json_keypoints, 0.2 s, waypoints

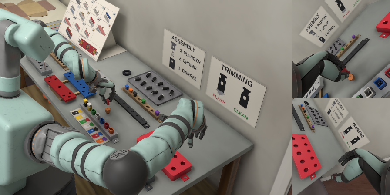R 452 -426 193, 0 0 -100, 99 17 0, 37, tips 13 14 105, 18 65 105, 3 64 106. L 483 33 87, 0 -1 -100, -98 17 -1, 11, tips 13 -26 105, 17 -49 105, 3 -50 105. Base. Camera -229 -843 934, 59 55 -60, 69 -72 3
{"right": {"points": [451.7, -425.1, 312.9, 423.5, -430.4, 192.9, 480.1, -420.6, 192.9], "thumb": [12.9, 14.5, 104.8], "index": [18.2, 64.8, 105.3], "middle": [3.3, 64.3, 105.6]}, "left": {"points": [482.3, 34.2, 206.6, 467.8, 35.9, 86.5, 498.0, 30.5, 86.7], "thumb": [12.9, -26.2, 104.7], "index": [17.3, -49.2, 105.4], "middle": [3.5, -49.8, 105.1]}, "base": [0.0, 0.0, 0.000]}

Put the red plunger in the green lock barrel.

{"right": {"points": [451.9, -424.9, 312.8, 423.7, -430.4, 192.8, 480.3, -420.6, 192.8], "thumb": [13.0, 14.2, 104.8], "index": [18.1, 64.7, 106.0], "middle": [3.3, 64.4, 105.6]}, "left": {"points": [449.4, 54.6, 206.2, 438.9, 56.0, 86.3, 458.6, 52.6, 86.2], "thumb": [13.7, -34.4, 102.8], "index": [17.9, -44.4, 104.1], "middle": [3.6, -47.8, 104.4]}, "base": [0.1, 0.1, 0.000]}
